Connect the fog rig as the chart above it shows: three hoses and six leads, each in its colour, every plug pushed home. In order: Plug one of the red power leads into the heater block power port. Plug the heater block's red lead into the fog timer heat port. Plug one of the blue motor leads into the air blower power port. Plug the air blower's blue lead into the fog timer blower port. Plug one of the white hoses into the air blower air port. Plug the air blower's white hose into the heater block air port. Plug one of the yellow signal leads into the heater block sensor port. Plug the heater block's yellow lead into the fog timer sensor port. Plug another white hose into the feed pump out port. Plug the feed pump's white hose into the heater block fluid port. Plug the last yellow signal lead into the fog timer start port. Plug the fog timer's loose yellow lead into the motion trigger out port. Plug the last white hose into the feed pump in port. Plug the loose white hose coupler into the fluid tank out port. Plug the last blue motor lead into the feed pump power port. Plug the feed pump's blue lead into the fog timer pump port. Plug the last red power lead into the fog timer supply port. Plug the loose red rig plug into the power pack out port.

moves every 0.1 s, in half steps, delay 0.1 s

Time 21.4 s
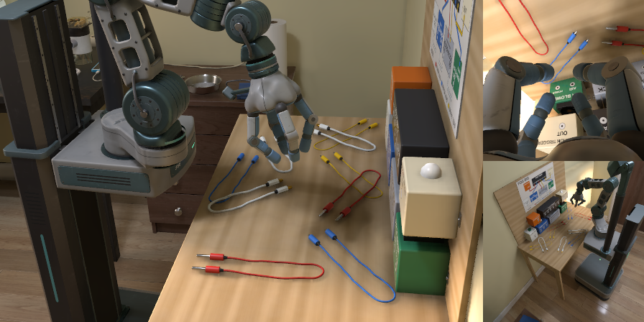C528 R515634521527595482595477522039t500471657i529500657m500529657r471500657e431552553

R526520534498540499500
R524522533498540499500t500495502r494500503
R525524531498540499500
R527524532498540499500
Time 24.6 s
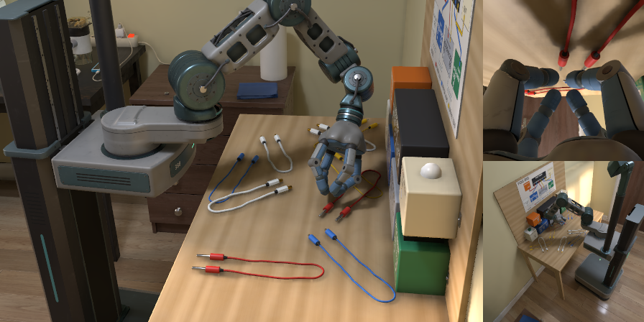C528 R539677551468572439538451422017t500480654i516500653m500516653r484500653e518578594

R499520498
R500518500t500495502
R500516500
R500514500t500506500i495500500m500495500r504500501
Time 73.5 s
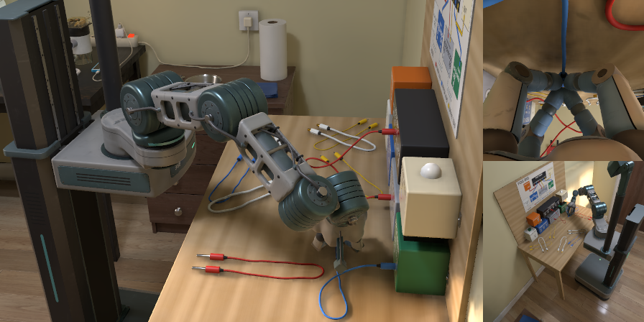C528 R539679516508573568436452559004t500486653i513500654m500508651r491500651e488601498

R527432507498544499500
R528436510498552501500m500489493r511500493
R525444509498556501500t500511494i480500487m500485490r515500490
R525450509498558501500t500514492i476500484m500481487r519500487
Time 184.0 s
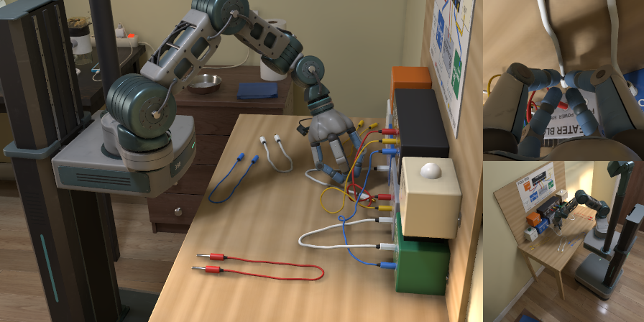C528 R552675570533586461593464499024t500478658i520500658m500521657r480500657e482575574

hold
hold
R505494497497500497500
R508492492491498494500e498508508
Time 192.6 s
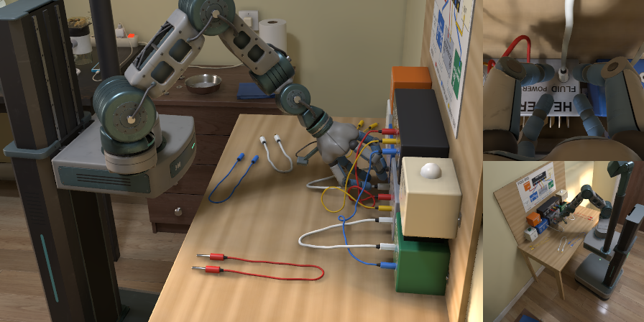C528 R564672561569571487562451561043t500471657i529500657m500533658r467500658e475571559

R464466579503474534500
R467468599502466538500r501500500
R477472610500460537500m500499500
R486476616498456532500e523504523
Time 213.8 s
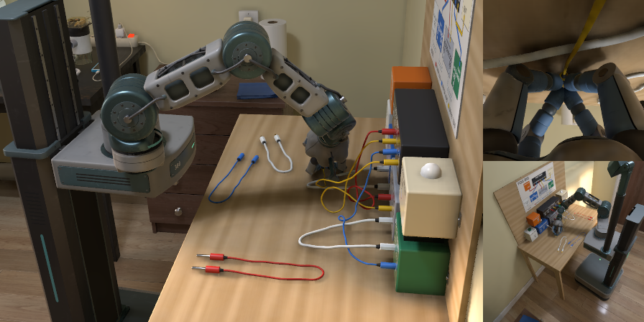C528 R541684601499575566427454550004t500486653i513500653m500509651r492500650e496589543

R494480500499500502500
R488472497t500519489i470500478m500475481r525500482
R476460489500504500500t500514493i476500485m500481488r518500488
R463444478500510500500t500509496i484500491m500489493r511500494
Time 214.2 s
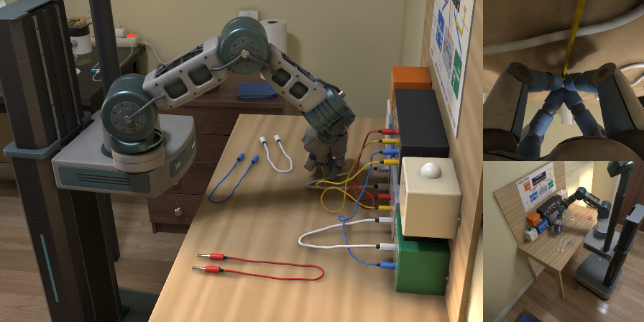C528 R540680601498575566427454551004t500486653i513500653m500509651r492500651e494586543

R448432461500520500500t500507497i486500492m500490495r509500495e413440477
R442428447500528500500t500509495i484500490m500488492r512500493e389432474
R441428435498534499500m500488493r511500493e381432474
R442434429498538501500m500487492r512500492
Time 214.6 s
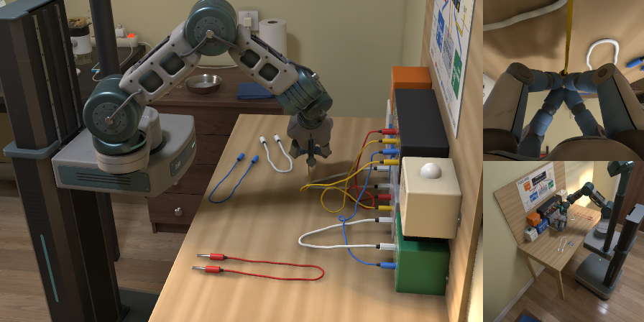C528 R530667594508575565435455561006t500485654i513500654m500510652r491500652e476573539

R446436423499542502500t500513492i479500486m500483488r517500488
R449442418499544504500t500516490i475500482m500479484r521500485
R455446413499546504500t500519488i471500478m500475481r524500481
R460450409497548503500t500521486i467500474m500472477r527500478
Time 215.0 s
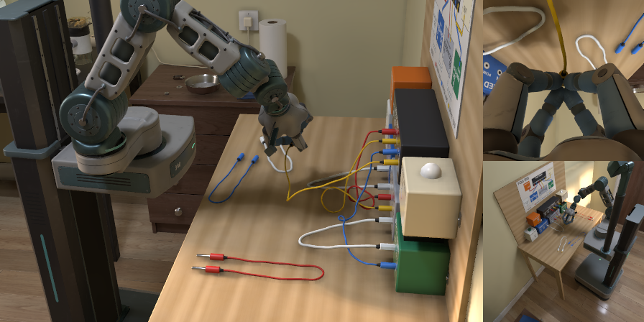C528 R519653577527576559457455578005t500486654i513500654m500510652r492500651e449560536

R465452406498550501500t500524483i464500470m500469473r530500474
R472454403499550502500
R479458399499552504500
R486464397499554504500
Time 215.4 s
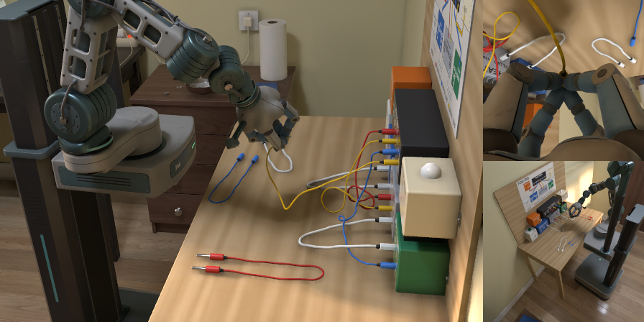C528 R512643557545577545488455589004t500486654i513500654m500509651r493500651e426553537

R496468398499552504500
R506472394499552502500
R518476395498550501500
R528480396498548501500
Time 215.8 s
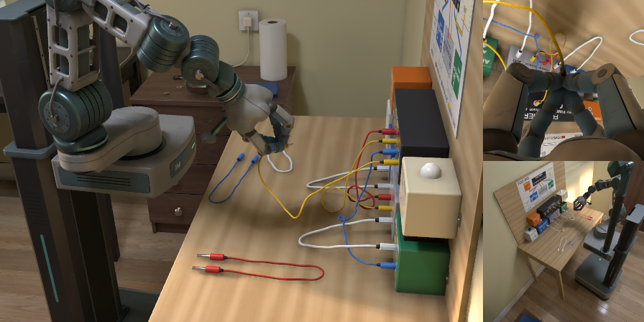C528 R511636534557578524524456586004t500486654i513500654m500509651r493500651e416551540

R541488399499546504500
R554496405499542502500
R566502414499534502500
R577506421498528501500e569524465
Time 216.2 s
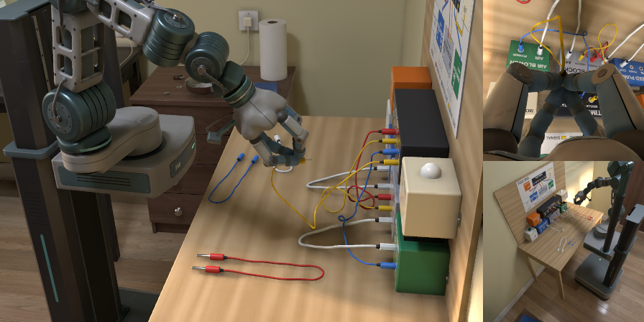C528 R519633512561579504552456573004t500486654i513500654m500509651r493500651e421552537

R589512431498522501500e578530463
R594516444498514499500e586528463
R594518459498508499500
R582520470
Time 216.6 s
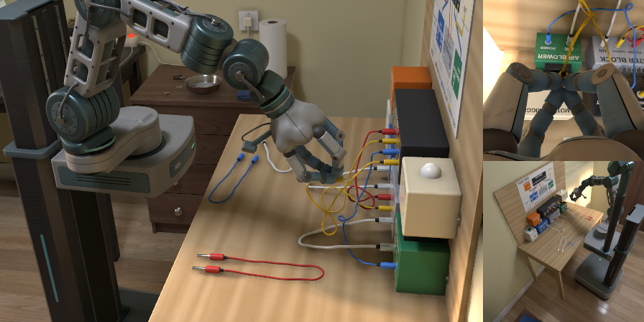C528 R536635496559580494564457564004t500486654i513500654m500509651r493500651e437557529

R562514484
R546510492
R530506496t500522485i467500473m500471476r527500477
R518504496t500517489i473500480m500478483r521500484
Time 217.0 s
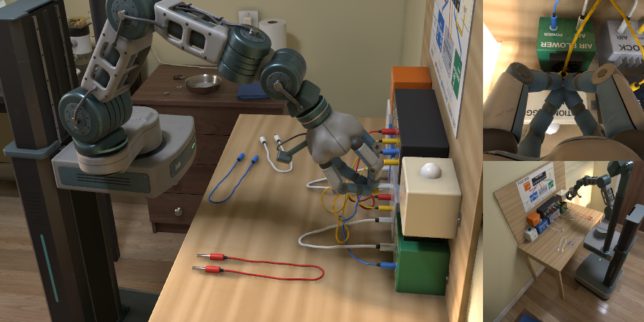C528 R550638492559580493565458563004t500486654i513500654m500509651r493500651e450562524

R508502500501500498500t500512493i480500487m500484490r514500490
Rt500508496i486500492m500490494r509500495
hold
R500500500
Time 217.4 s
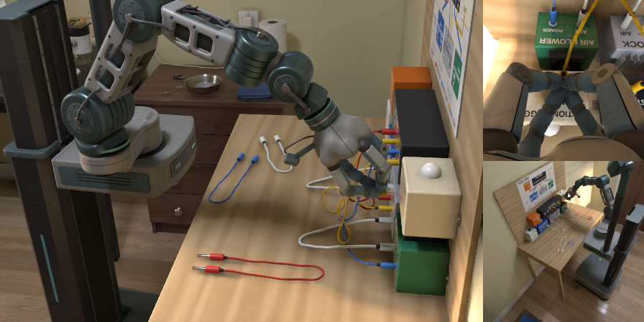C528 R552639491560580493565457563005t500485654i513500654m500510652r492500651e452562523

hold
hold
hold
hold
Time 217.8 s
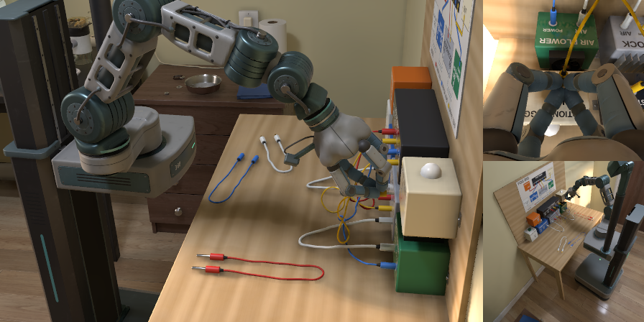C528 R552639491560580493565457563006t500485654i513500654m500510652r491500652e452562523

hold
hold
hold
hold
R504498501501496504500
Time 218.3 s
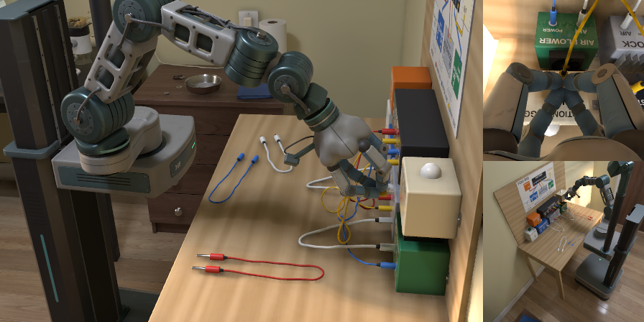C528 R552639491560580493565457563006t500485654i513500654m500510652r491500652e452562523

R510496501502494509500
R508498500502496509500
R506500500
R513500497
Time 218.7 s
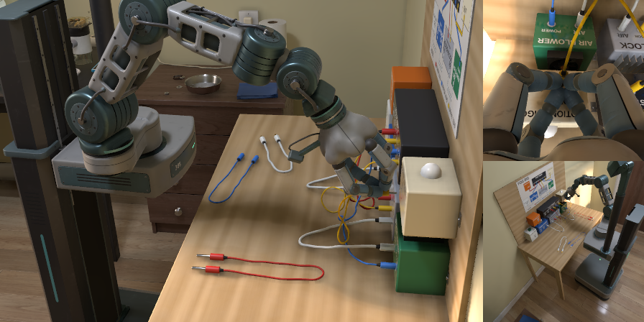C528 R554638491556583495565460565006t500485654i513500654m500510652r491500652e455563522

R521500497
R519500497
R511496497499502498500
R509496498497504487500t500511494i481500488m500485490r514500491
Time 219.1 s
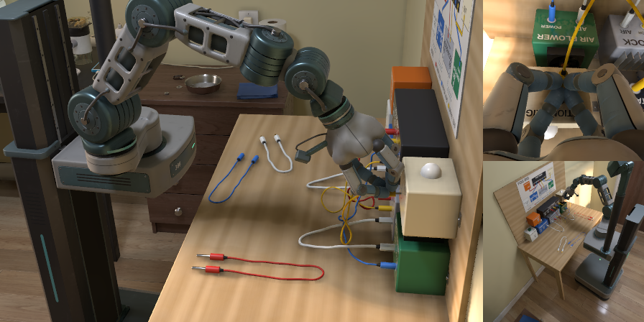C528 R557638491556583495565460564006t500485654i513500654m500510652r491500652e458564522

R510498501497506474500t500515491i477500484m500481486r519500487
R506498500495508465500t500514492i478500485m500481488r518500488
R509494498495508464500t500515491i477500484m500481487r518500487
R515496500494508467500t500518489i473500480m500477483r522500483
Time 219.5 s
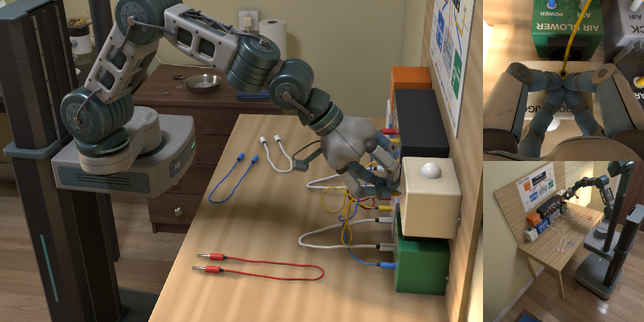C528 R558638490569572490560450563006t500485654i513500654m500510652r492500652e453563523

R517496498495506474500t500520487i469500476m500473479r525500480
R515496500496504482500t500523484i465500471m500470475r529500476
Rt500524483i463500469m500469473r530500474
R511496499
